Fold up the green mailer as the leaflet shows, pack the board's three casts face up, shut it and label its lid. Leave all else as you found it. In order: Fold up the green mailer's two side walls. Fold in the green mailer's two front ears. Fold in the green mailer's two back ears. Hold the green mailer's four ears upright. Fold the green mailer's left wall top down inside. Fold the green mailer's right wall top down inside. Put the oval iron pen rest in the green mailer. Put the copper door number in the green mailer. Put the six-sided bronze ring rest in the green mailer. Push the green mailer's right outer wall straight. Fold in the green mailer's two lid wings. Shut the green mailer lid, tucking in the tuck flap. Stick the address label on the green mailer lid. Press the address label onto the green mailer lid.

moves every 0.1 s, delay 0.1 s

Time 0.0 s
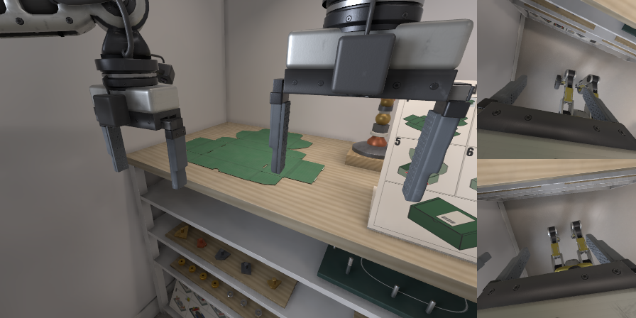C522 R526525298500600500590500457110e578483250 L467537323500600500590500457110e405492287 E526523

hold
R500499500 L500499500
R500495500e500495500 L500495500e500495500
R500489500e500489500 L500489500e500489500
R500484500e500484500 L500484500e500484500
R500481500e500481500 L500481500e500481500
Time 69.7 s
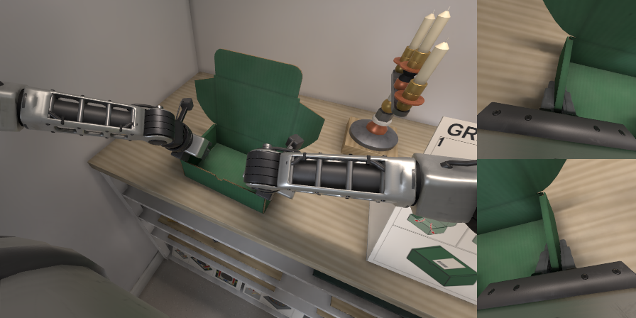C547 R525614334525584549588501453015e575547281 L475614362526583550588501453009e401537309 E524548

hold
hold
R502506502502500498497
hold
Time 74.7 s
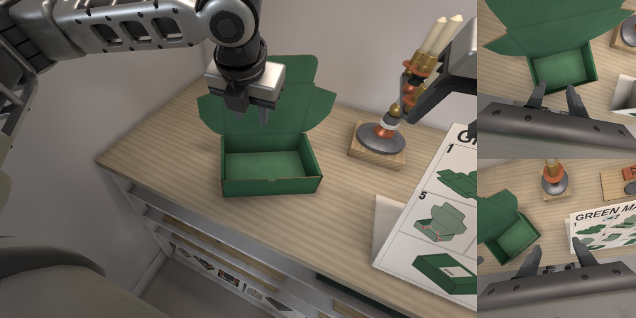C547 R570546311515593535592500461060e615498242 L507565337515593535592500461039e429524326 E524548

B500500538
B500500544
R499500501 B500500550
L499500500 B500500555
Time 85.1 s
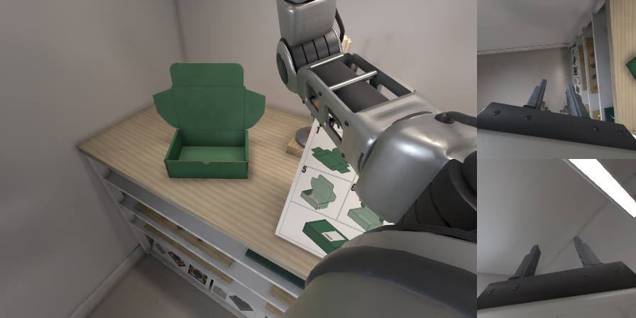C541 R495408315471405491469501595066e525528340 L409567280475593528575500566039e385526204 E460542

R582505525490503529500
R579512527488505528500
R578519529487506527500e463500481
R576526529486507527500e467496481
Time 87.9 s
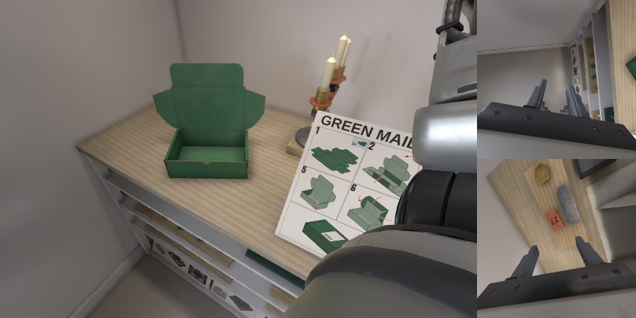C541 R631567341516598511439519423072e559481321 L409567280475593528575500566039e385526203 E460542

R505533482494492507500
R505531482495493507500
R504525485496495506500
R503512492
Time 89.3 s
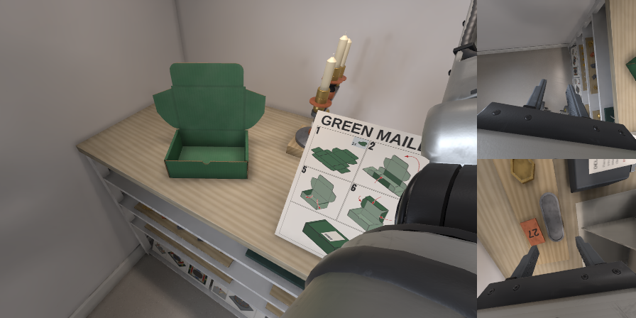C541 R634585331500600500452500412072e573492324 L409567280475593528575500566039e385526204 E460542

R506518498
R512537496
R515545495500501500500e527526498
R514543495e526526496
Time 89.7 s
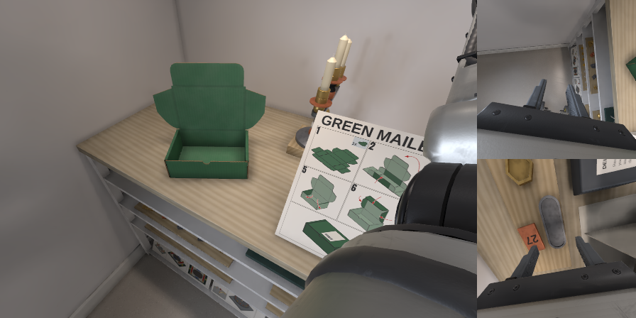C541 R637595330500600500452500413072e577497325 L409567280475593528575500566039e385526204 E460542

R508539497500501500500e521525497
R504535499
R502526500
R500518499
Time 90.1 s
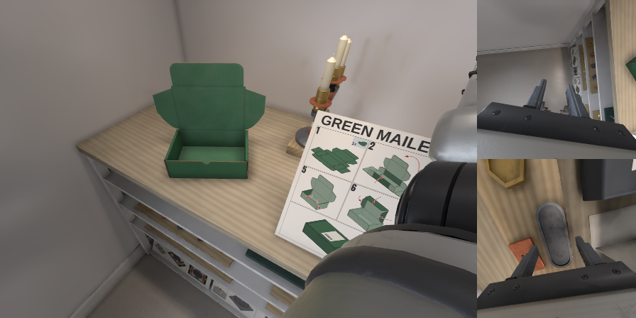C541 R640612329500600500450499413072e586507324 L409567280475593528575500566039e385526204 E460542

R500513500
R500511500500500500460
R500507500500500500460
R500503500501500500460
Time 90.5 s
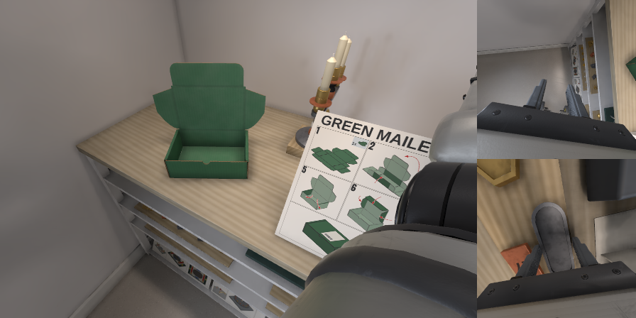C541 R640617329500600500450500413056e589512323 L409567280475593528575500566039e385526204 E460542

R500502500500500500490
R500499500500500500490
R499486500500500500490
R498469502
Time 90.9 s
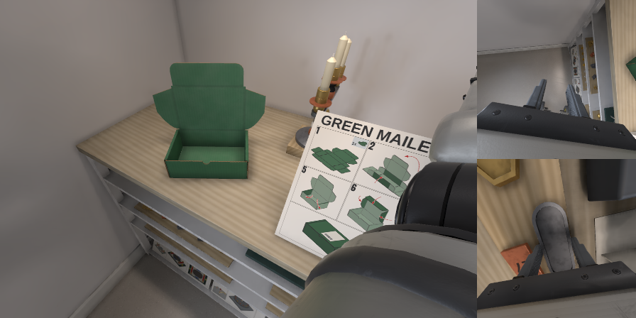C541 R640615329500600500450500413056e588510323 L409567280475593528575500566039e385526203 E460542

R491458508
R482457514e475469504
R472457523500499500500e467467505
R465456529e460469506
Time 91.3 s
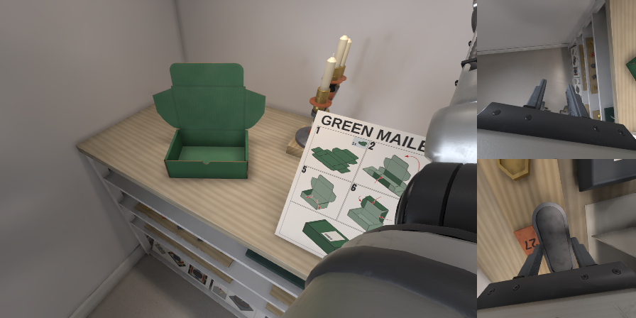C541 R633597335500600500451501413056e577497325 L409567280475593528575500566039e385526204 E460542

R461456532499499501500e456472505
R460456532499499501500e456476503
R459456530499498501500e455479500
R457457526500497501500e455480496
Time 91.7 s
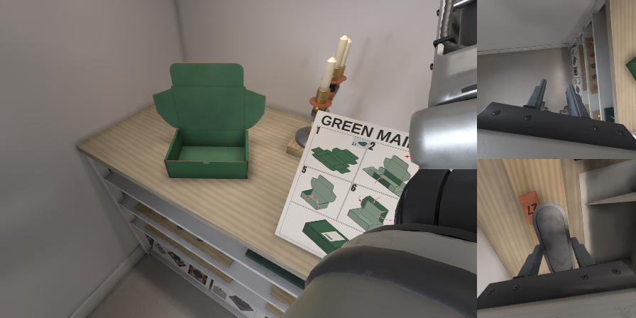C541 R616578348500600499453499412056e557487326 L409567280475593528575500566039e385526204 E460542

R453459519500496501500e455479492
R450460512500495501500e454479487
R448460507500494501500e453480482
R446461503500494501500e453483477
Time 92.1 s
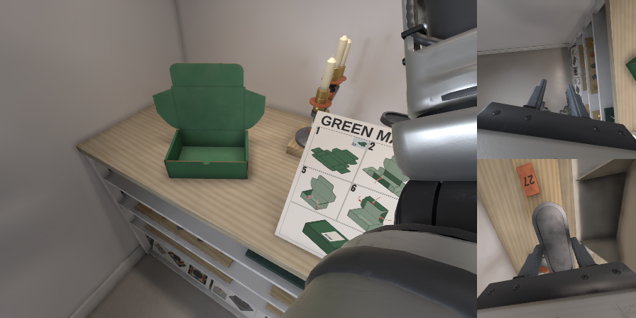C541 R597563354499600500458499409056e542480323 L409567280475593528575500566039e385526204 E460542

R444461502499493501500e455485474
R444461502499493501500e458488472
R445461502500493501500e461491471
R445462502500493501500e465494472
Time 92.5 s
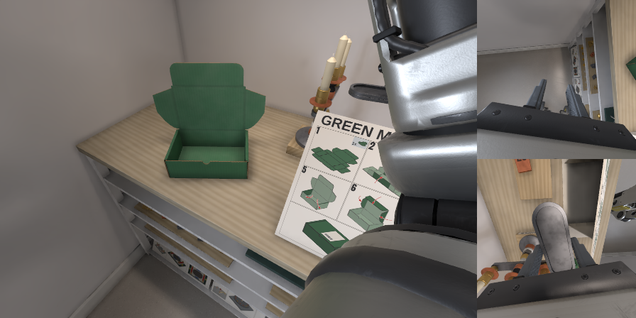C541 R574546354499600499467499406056e522473312 L409567280475593528575500566039e385526204 E460542

R445465504500493501500e469498474
R444472506500493501500e473501478
R444486511499494501500e475506485
R443499516499494501500e477511493
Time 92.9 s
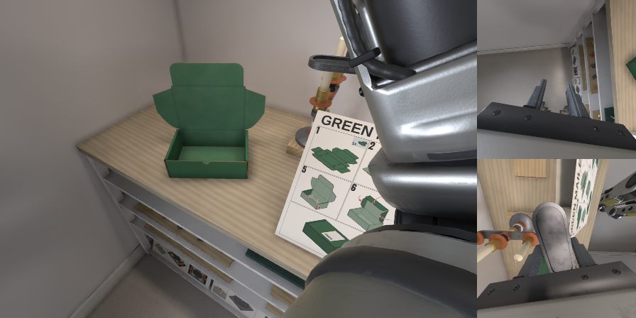C541 R547533356499600498478498403056e505473299 L409567280475593528575500566039e385526204 E460542

R443512521499495501500e478516500
R442520523500495501500e479519504
R443526522500496501500e480520505
R445529520500496501500e482521506
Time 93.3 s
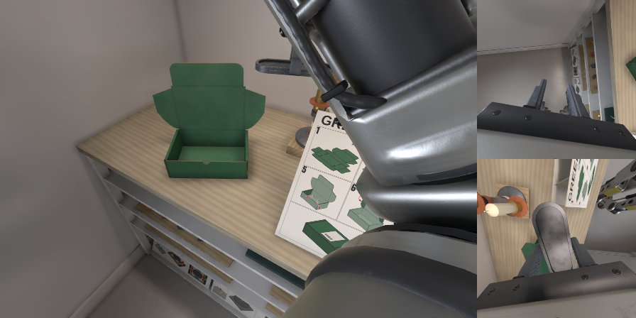C541 R522541365498600497485496401056e496481299 L409567280475593528575500566039e385526204 E460542

R447534517501496500500e482523505
R449539514501496500500e481525503
R451544510502496500500e481526503
R453546508502496500500e483526502
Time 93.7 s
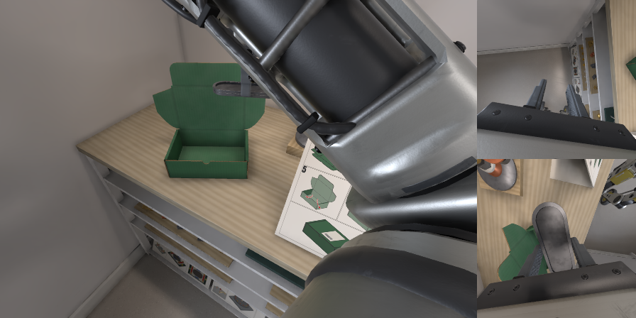C541 R502555370499600497490497401056e490489301 L409567280475593528575500566039e385526204 E460542

R453547507502496500500e485528503
R454547507502496500500e486530504
R460544507502496500500e489529507
R468541508501497500500e494527509
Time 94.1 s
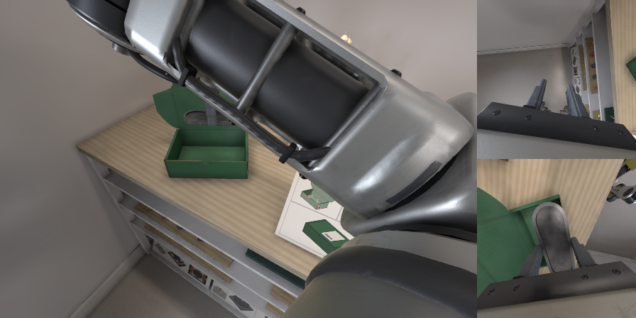C541 R480578372500600499497499400056e482505303 L409567280475593528575500566039e385526204 E460542

R480535508e498523510
R491530508501500500500e500519510
R498527509e502517510
R500524508e503515510
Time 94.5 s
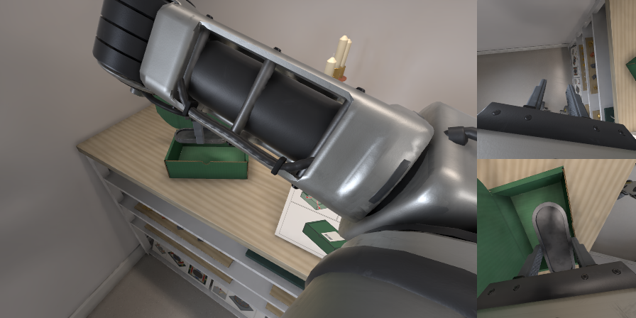C541 R474590375500600500498500400056e481512306 L409567280475593528575500566039e385526204 E460542

R501514505
R501504501
hold
R500499500
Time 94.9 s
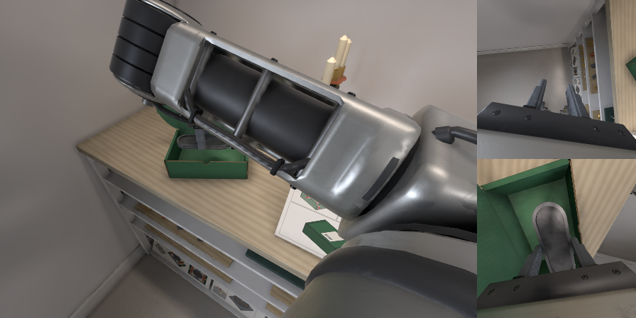C541 R475596376500600500498500400056e482516309 L409567280475593528575500566039e385526204 E460542

R500503501
R500519500
R499536499
R499544499
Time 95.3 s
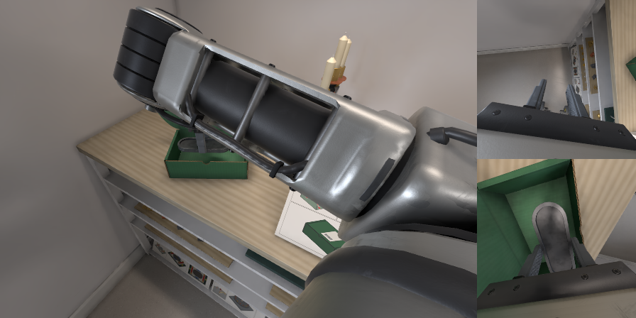C541 R474604376500600500498500400056e482521310 L409567280475593528575500566039e385526204 E460542

R499540500e504521508
R500529500
R500517500
R500510500
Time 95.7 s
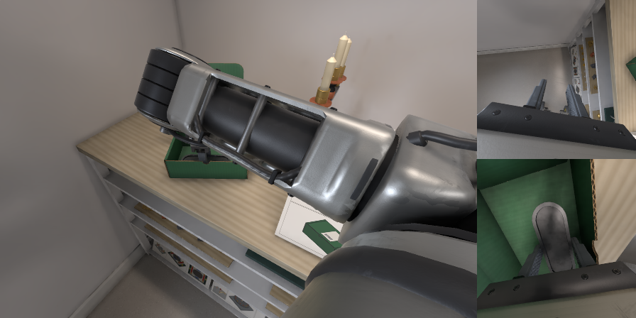C541 R474617376500600500498500400056e483529313 L409567280475593528575500566039e385526204 E460542

R500509500500499500510
R500505500500499500508
hold
hold
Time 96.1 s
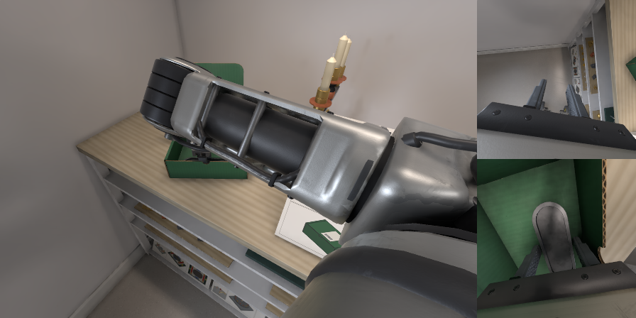C541 R474619376500600500499500400064e483531313 L409567280475593528575500566039e385526204 E460542

R499496500
R500477500
R500456500
R500445499e496466490
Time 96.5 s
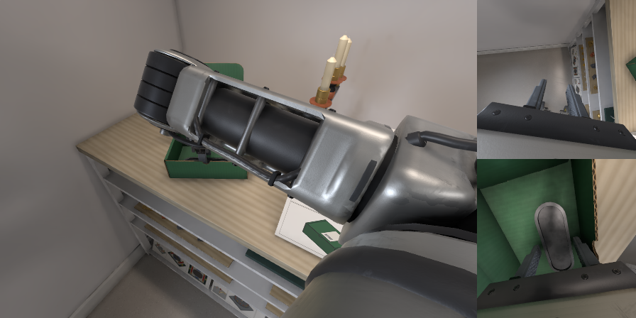C541 R474610376500600500499500400064e482525311 L409567280475593528575500566039e385526204 E460542

R500444498e499465491
R502446497500498500500
R505449496501492500504
R513456498503478500500
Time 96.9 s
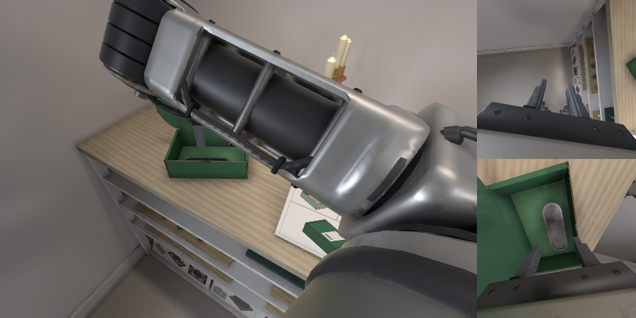C541 R475589375500600501501501400066e482514307 L409567280475593528575500566039e385526204 E460542

R522464500504463499505e506469490
R528470501505453499500e510467492
R530472501506448500504e514466494
R531472501506447500500e518466495
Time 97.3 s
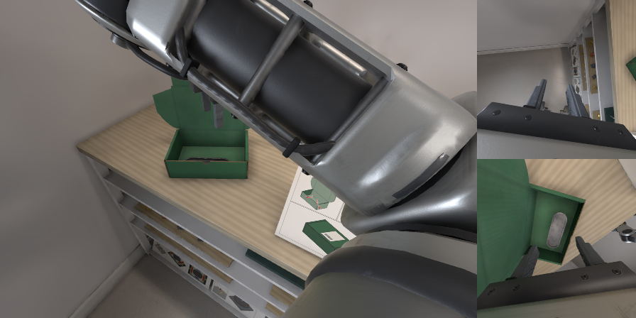C541 R484574376498600507555507417077e484501303 L409567280475593528575500566039e385526204 E460542

R532471500506448499505e522466497
R534471497506453499500e525465496
R538470492505461499507e528465493
R545467485504474500500e528466488
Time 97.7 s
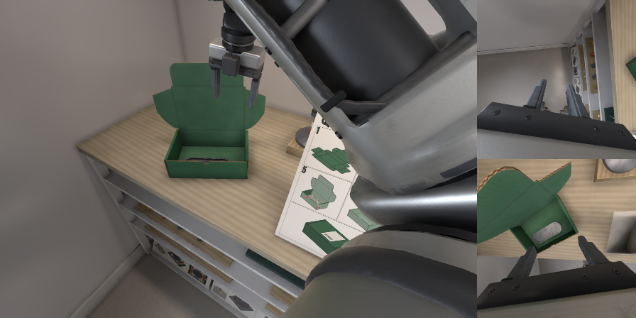C541 R499561375491599513596512474089e493486301 L409567280475593528575500566039e385526204 E460542

R550464480503486500507e527468483
R554463476502495500500e526471480
R553466475501500500500
R534478484e506492489
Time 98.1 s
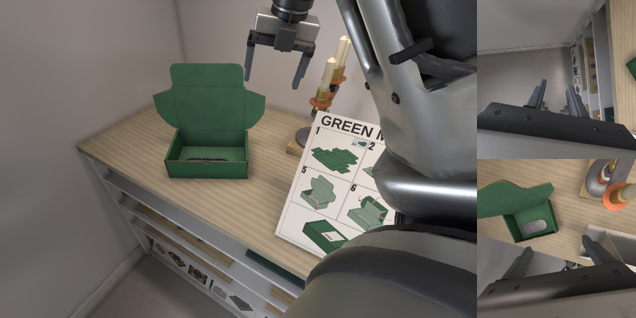C541 R523544365487598515599514493096e507469292 L409567280475593528575500566039e385526204 E460542

R512492494e488508500
Re478516506
R500500500500500500507e479517507
R519490492e495505503
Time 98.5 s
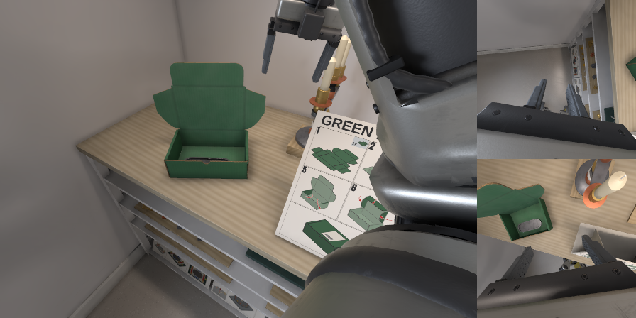C541 R526542364487598515599514493098e503472292 L409567280475593528575500566039e385526203 E460542

R543480483501501501503e508495502
R556486483e518491508
R558502488e527491515
R558522496500501500500e535493524
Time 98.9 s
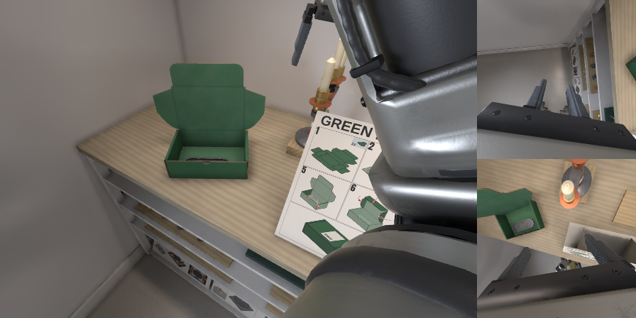C541 R547538358486598517598515492106e508470296 L409567280475593528575500566039e385526204 E460542

R558536502e541498533
R558544505e546504537
R559546506e550509537
R559547506e554514535
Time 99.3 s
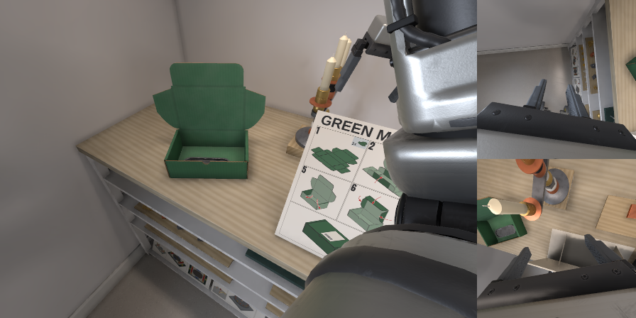C541 R572555359486598516598516491106e528471311 L409567280475593528575500566039e385526204 E460542

R559547506e556520532
R558546505e555525527
R557544505501502499500e554528522
R553540502501503498500e547528516
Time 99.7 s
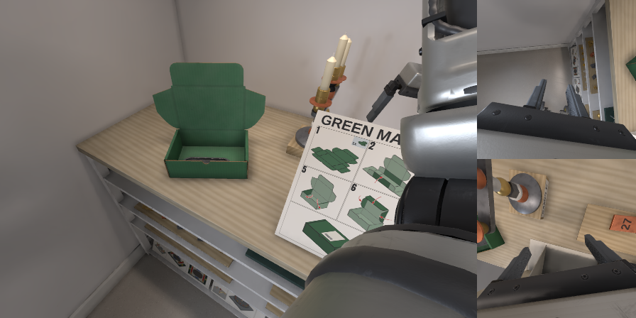C541 R594572361486598516598516491106e546478321 L409567280475593528575500566039e385526204 E460542

R549535497501505497500e539526511
R544529492501507495500e531521506
R540524489502509494500
R538522488502510494500
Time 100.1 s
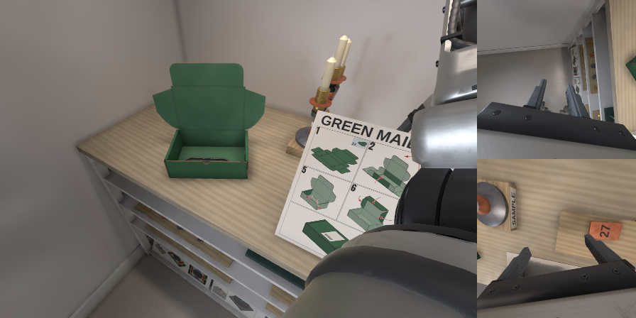C541 R614586360492598518598512483106e564490327 L409567280475593528575500566039e385526204 E460542

R538522487502510495500
R539522487502510495500
R538522486501510495500
R538521486501509494500
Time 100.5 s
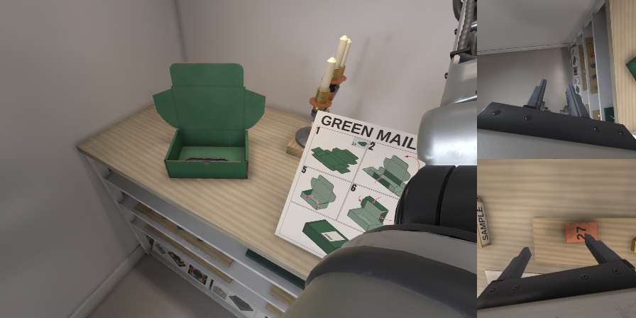C541 R631596354501598521595505469106e574497327 L409567280475593528575500566039e385526204 E460542

R537521486501509494500
R525514491501506496500e517513495
R511506496
R501500500
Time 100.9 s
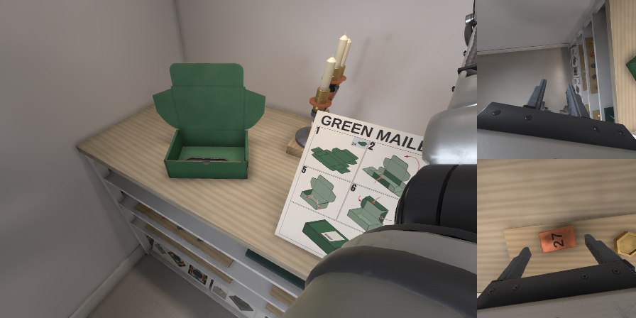C541 R644603350510597522591500460106e582506326 L409567280475593528575500566039e385526204 E460542

hold
hold
hold
R500515500
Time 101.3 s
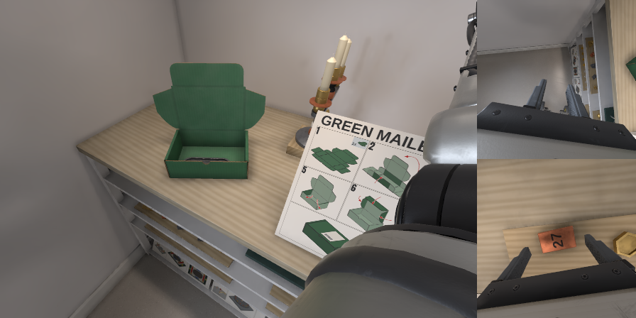C541 R644603350510597522591500460106e582505326 L409567280475593528575500566039e385526204 E460542

R500528499
R501529498
R500520500
R499514500
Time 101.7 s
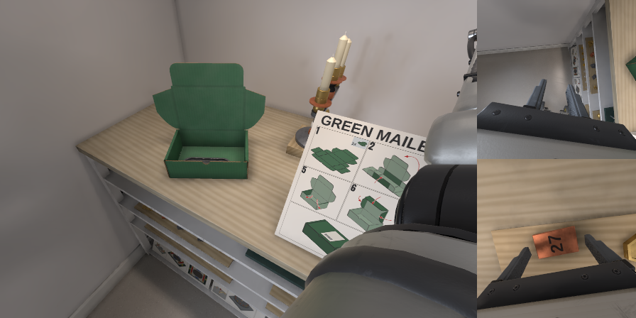C541 R644613349510597522591500460106e586510325 L409567280475593528575500566039e385526204 E460542

R500512499500501500460
R500508500500501500460
R500503500500500500460
R500503500500500500490
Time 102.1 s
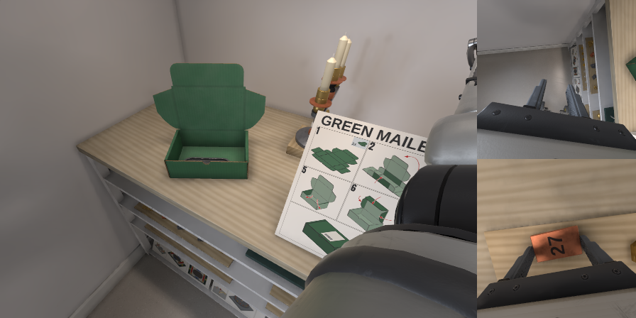C541 R644617349510597522591500459089e588513325 L409567280475593528575500566039e385526204 E460542

R500500500500500500490
R499486500500500500490
R497470501500499501500
R487461506500497502500
R475461510499494503500e478470503
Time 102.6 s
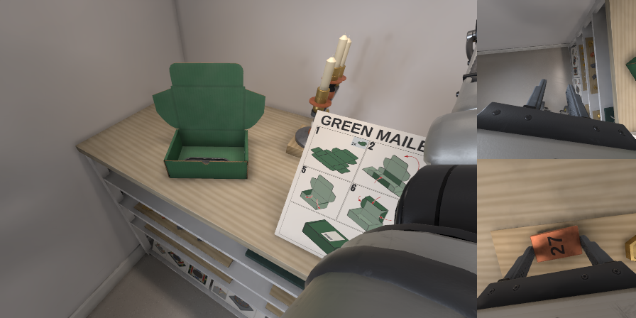C541 R643611349509597522591500460089e585510326 L409567280475593528575500566039e385526203 E460542

R461463515498490505500
R450465519498487507500
R444465521498486507500
R443465520498487507500
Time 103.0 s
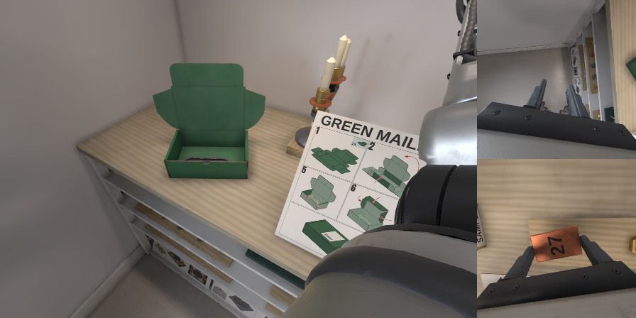C541 R628595355500598521596506472089e573497327 L409567280475593528575500566039e385526204 E460542

R444464516498489506500e464473495
R445463511499491505500
R445460505499494504500
R445459501
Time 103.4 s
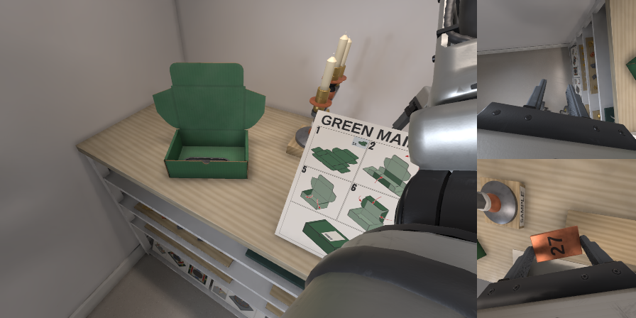C541 R604579362489598518598513488089e556485325 L409567280475593528575500566039e385526204 E460542

R446458497500498501500
R447458495e450477474
R447458495e452481470
R446458495e452486468
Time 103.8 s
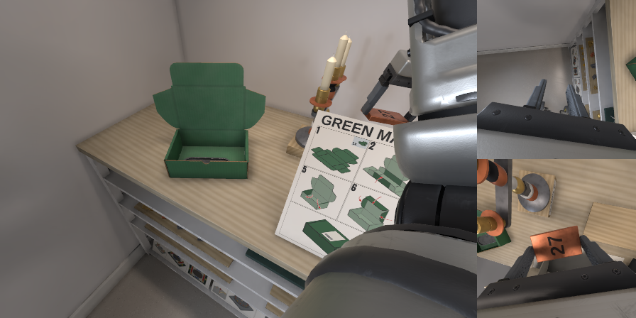C541 R581561360487598517599515491089e535474316 L409567280475593528575500566039e385526204 E460542

R446458495e454491467
R447458496e457496467
R447463498e462500469
R447471501e466504473
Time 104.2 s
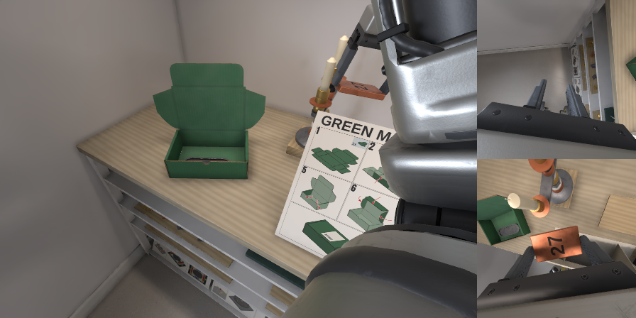C541 R556542358487598517599515491089e511470298 L409567280475593528575500566039e385526204 E460542

R447487507499499500500e470510483
R447503513e473515493
R447519519498499500500e476519501
R448529523e478522507
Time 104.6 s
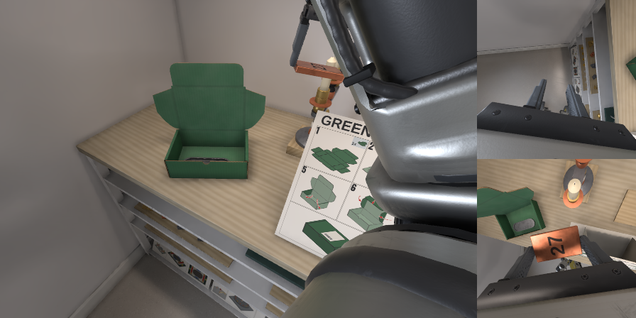C541 R536538360487598516599514492089e501474293 L409567280475593528575500566039e385526204 E460542

R448533525499499499500e479525511
R448533526499498499500e481525512
R448534525500498499500e483527512
R448535525501499499500e484529511
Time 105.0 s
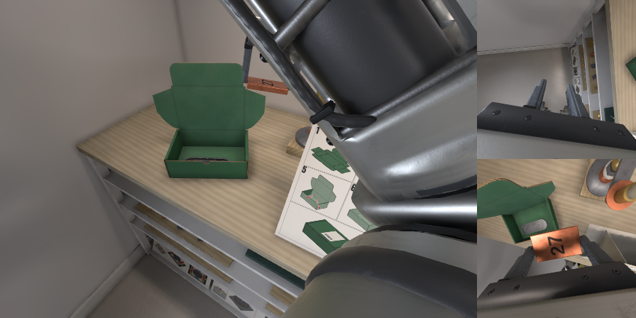C541 R510553371489599513599512494089e490487298 L409567280475593528575500566039e385526204 E460542

R448535524503499497500e483531509
R449535524504498496500e484532508
R449536524505498495500e485535508
R450536524506498495500e488537509
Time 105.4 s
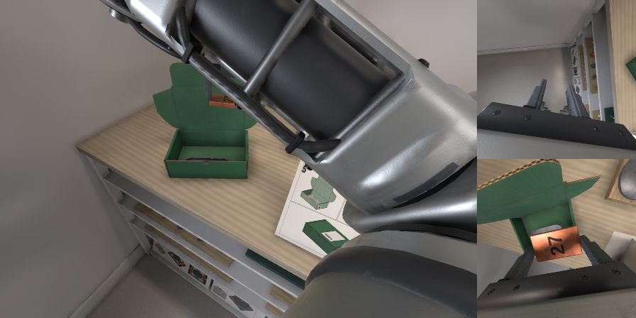C541 R488568381494599516600507496089e483501302 L409567280475593528575500566039e385526204 E460542

R455535522506499495500e492536510
R462534520506499496500
R476531517504499498500
R489529513
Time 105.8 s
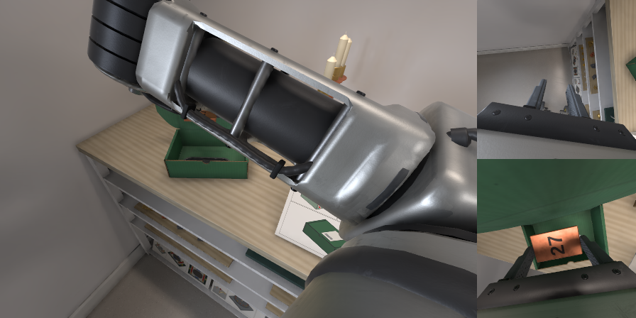C541 R471581388500597522600501498089e481513306 L409567280475593528575500566039e385526204 E460542

R498526511502500500500
R500524509
R500515505
R501505502
